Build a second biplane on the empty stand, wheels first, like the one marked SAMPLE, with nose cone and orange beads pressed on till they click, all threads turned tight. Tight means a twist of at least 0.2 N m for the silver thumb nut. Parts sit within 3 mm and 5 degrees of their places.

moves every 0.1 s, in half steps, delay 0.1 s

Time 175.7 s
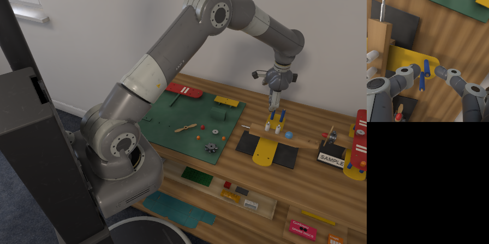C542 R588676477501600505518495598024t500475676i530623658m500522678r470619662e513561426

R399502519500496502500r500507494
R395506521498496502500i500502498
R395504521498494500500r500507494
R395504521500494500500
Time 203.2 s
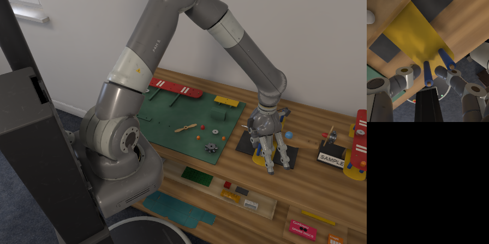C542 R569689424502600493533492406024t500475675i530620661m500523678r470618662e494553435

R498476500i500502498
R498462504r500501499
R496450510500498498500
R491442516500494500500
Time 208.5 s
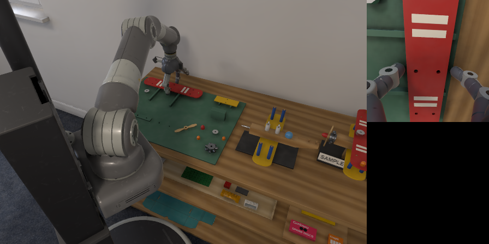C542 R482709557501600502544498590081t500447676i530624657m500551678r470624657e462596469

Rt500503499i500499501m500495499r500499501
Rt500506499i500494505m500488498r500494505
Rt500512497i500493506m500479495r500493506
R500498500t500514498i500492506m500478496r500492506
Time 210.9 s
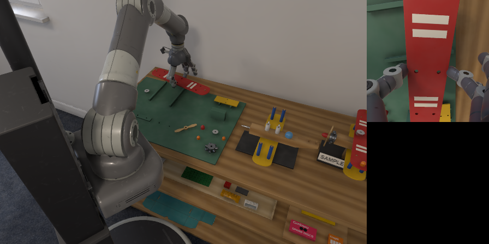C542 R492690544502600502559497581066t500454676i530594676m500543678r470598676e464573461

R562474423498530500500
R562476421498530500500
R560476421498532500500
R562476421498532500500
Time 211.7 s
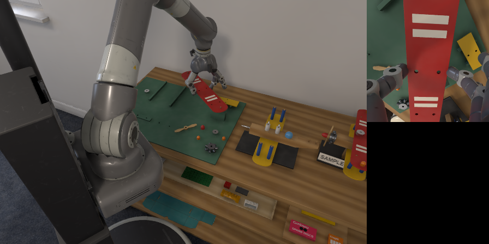C542 R522679507502600502591497541066t500454676i530594676m500543678r470597676e471552444

R560480421498530500500
R562482421498530500500
R562482421498532500500
R564484421498532500500
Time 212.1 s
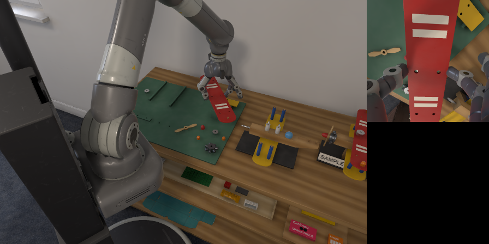C542 R535675489502600501598498518066t500454676i530594676m500543678r470597676e475546437

R562484421500532500500
R562484421500530500500e517492479
R562486419498530500500e519496485
R562488421498532500500e525496483
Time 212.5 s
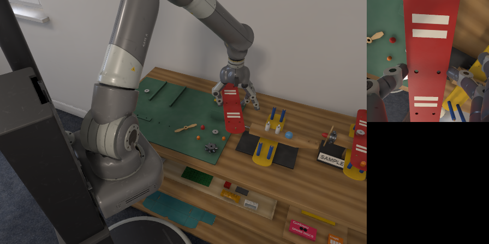C542 R548672473502600500600498496066t500454676i530594676m500543678r470597676e479543432

R564488421500532500500e527498483
R564492419500532500500
R558496425498530500500
R551502436498524500500
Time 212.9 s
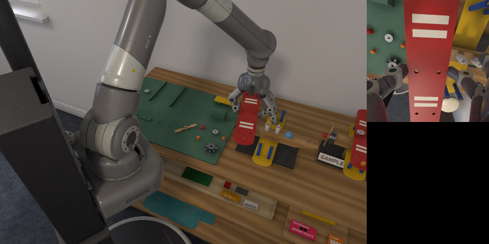C542 R562670455502600499596498471066t500454676i530594676m500543678r470597676e485543428

R540504450500518500500
R526506465500514498500
R513504483500508498500
R504500494
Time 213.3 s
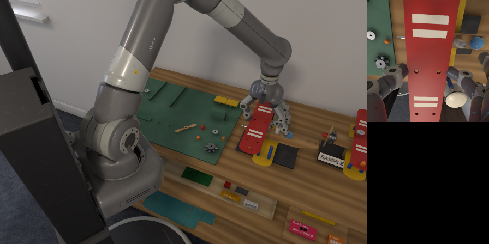C542 R571671443502600499590498456066t500454676i530594676m500543678r470597676e491544426

hold
hold
hold
R504500502
R512502505
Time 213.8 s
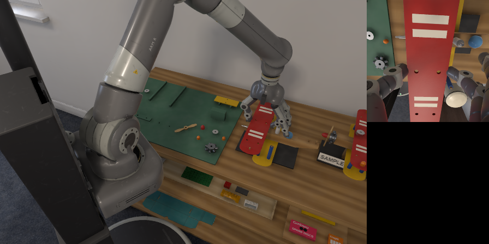C542 R571671443502600499590498456066t500454676i530594676m500543678r470597676e491544426

R522504507
R528506509
R535506512
R539506514
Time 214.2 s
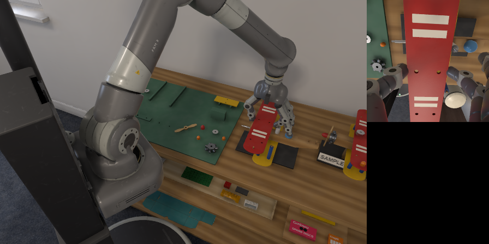C542 R576672444502600499590498456066t500454676i530594676m500543678r470597676e494547428

R537508514
R534508510
R526508507
R518508505
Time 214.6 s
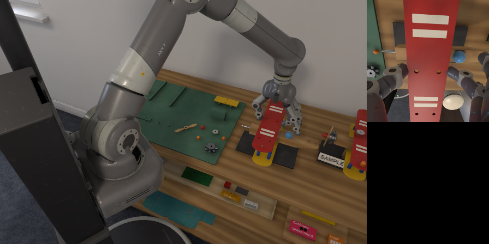C542 R583673447502600499590498456066t500454676i530594676m500543678r470597676e500553430

R508510502
R502510502
R500508500
R500508500
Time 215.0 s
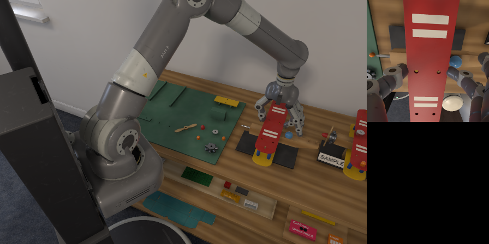C542 R586676448502600499590498456066t500454676i530594676m500543678r470597676e502555431

hold
R500502500
hold
hold
R498500498
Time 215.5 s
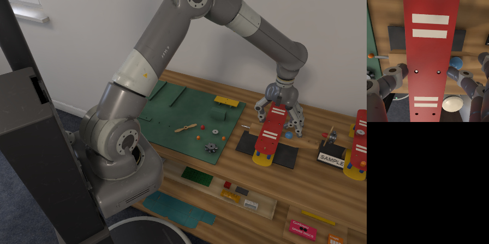C542 R586677448502600499590498456066t500454676i530594676m500543678r470597676e503556431

hold
R500502500
hold
R500504500
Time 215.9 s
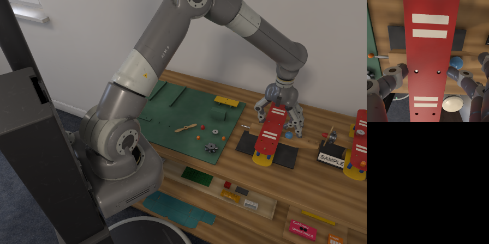C542 R586677448502600499590498456066t500454676i530594676m500543678r470597676e503556431

R500506500
R500506500
R500506500
hold
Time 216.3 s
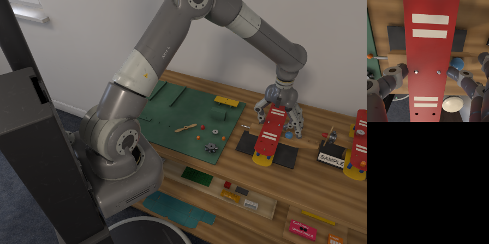C542 R586678448502600499590498456066t500454676i530594676m500543678r470597676e503556431

R500504498
R500502500
R500500500
hold
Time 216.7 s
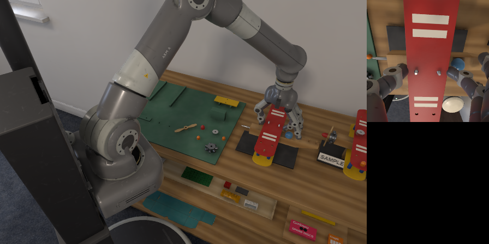C542 R586679448502600499590498456066t500454676i530594676m500543678r470597676e503557431

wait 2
R500500500
R500502500
hold
R500502500
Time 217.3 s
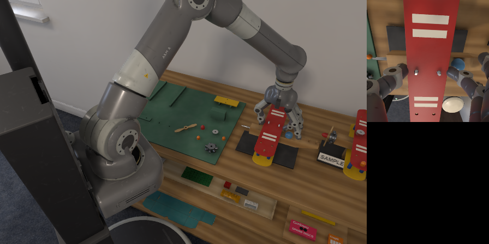C542 R586680448502600499590498456066t500454676i530594676m500543678r470597676e503557432

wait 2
Rt500512498m500482497r500499500
Rt500504500m500494500
Rt500499500m500501500r500501500
Rt500498500m500502500r500501500
Rt500497500m500503500
Rt500496500m500504500
Rt500493500i500514493m500506500r500513492
Rt500495500i500520489r500515491
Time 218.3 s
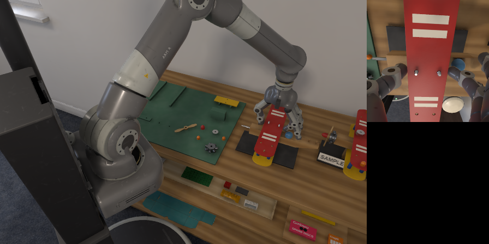C542 R586680448502600499590498456072t500451676i530594676m500546678r470598676e503557432

Rt500497500i500522487m500503500r500516490
Ri500516489r500515489
Ri500512491r500513490
R500496500i500508494
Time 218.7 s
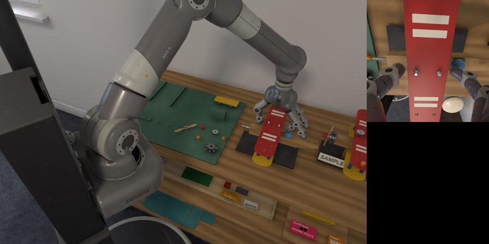C542 R586680448502600499590498456081t500447676i530616664m500551678r470614665e504557432

R500490500r500505495
R496478500i500502498
R492466504500498500500r500501499
R482454509500492502500i500502498r500505496
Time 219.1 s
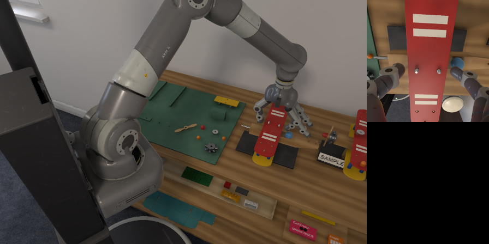C542 R586677448502600499590498456081t500447676i530623658m500551678r470622660e502556431

R467448514500486502500t500504500i500502498m500496500r500504496
R449454520500478500500t500512500m500488500r500503497
R435466525500474500500m500488500
R428482531500470502500t500512500m500488500
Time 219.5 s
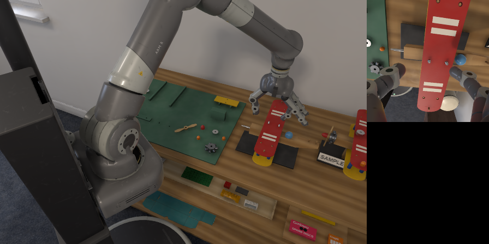C542 R579667451502600500594498466075t500449676i530622659m500548678r470624657e495548428

R424498534498468502500t500512500m500488500
R422512534498466502500t500512500m500489500
R422520534500466502500t500502499m500497499r500499501e466486502
R424530530500468502500t500506499i500500499m500492498r500496504
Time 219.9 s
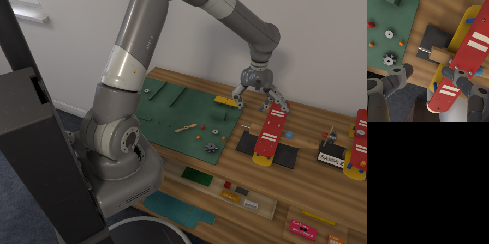C542 R562666458502600500599498490047t500463676i530622660m500533678r470625657e486541425

R424542530500470502500t500501500i500503497m500499500r500501500
R428552531500470502500t500505499i500502498m500493499r500498501
R437560529500472502500t500502500i500505495m500500501r500502498
R445570523500476502500m500498500r500501499
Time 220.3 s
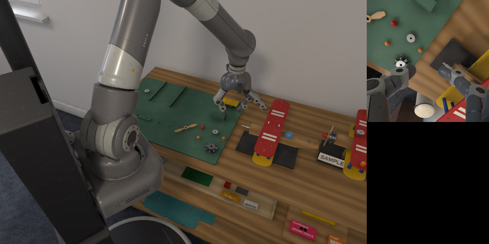C542 R545675465501600500599499515039t500467675i530620661m500529677r470623658e481541427

R455576518502482502500t500505499i500502498m500493498r500501499
R467574514502486500500t500500501i500505495m500499500r500503497
R478564509500490500500t500504500i500504497m500494499r500501499
R486548503t500499501i500505496m500505502r500505496
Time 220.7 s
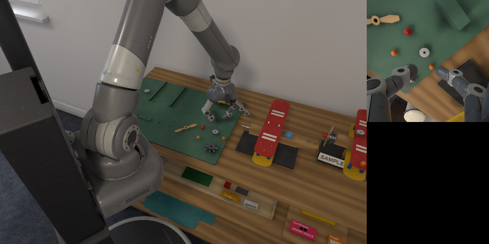C542 R535691470500600500595500530030t500470675i530619662m500524676r470620661e482546434

R494530502i500505496
R498514500502500500500i500503497
Ri500502498
hold
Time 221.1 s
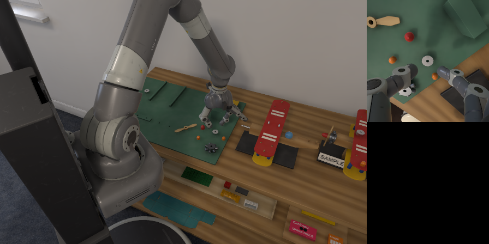C542 R533699471500600500595500532034t500470676i530623658m500528678r470624658e485550437

hold
R500504500
R500510500
R500518500
